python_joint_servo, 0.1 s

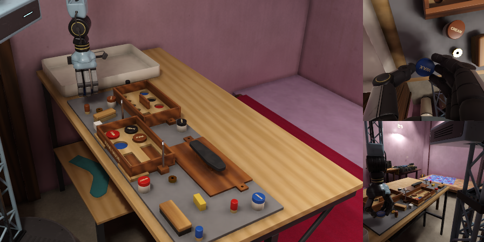R joints -78 65 -1 114 63 2 73, 175 506 81, 0 0 -100, 52 -85 0, 45, tips 0 -31 175, 30 27 177, 0 38 179, -30 27 177. Torso joints 790. Camera 889 -1025 891, -16 85 -51, 98 20 2
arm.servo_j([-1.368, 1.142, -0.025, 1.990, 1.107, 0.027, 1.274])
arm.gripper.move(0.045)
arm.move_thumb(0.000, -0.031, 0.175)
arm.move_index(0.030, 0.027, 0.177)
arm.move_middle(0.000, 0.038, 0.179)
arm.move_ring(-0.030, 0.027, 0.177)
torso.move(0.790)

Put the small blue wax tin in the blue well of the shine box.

arm.servo_j([-1.351, 1.045, -0.047, 2.077, 1.057, 0.048, 1.224])
arm.gripper.move(0.030)
arm.move_thumb(0.000, -0.029, 0.175)
arm.move_index(0.030, 0.029, 0.178)
arm.move_middle(0.000, 0.029, 0.177)
arm.move_ring(-0.030, 0.029, 0.178)
